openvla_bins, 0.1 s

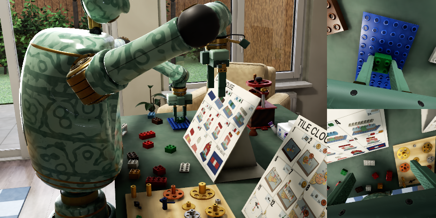R 159 -63 1143, 4 96 27, 14 27 -95, 110. L 76 46 1757, 3 96 28, 99 -7 15, 30. Base. Camera 560, -4 -96 -27

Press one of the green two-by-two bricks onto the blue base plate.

128 128 128 128 128 128 255 128 129 128 128 128 128 0 128 128 128
